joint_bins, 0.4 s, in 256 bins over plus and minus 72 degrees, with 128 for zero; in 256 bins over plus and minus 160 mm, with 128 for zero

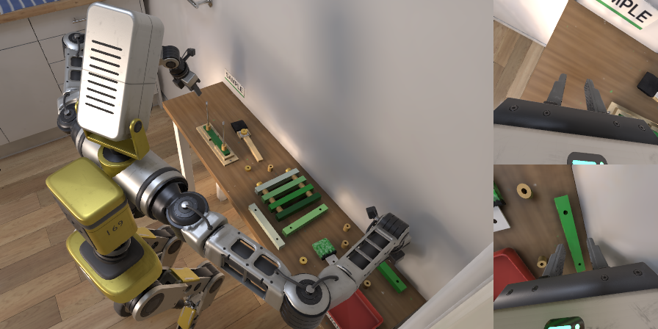R joints 98 90 -104 84 -93 67 -76, 411 -584 57, 28 -8 -96, 91 -30 29, 40. L joints 112 59 -122 100 81 -56 -137, 534 316 82, 43 -1 -90, -2 -100 0, 34. Torso joints 335. Base. Camera -201 -595 973, 50 43 -76, 67 -74 2

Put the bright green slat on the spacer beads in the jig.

128 128 128 127 128 128 127 93 128 128 128 128 128 128 128 79 128 128 128 128
